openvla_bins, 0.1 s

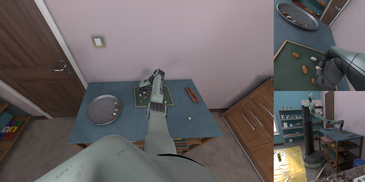R 72 14 989, 10 67 74, -93 -20 30, 0, tips 22 40 128, 25 68 131, 8 52 84, -13 49 75. Base. Camera 1602, 0 -65 -76

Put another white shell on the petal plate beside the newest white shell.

128 123 122 128 128 128 0 128 128 128 128 128 128 128 128 128 128 129 127 128 128 128
